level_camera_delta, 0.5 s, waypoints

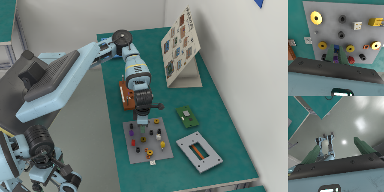R -286 990 620, 0 100 0, -29 0 -96, 110. L 0 1302 1110, 0 100 0, -1 0 -100, 15. Base. Camera 1337, 0 70 72, 100 0 0

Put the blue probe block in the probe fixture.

R500500500 L486461640500489500485 B500500500
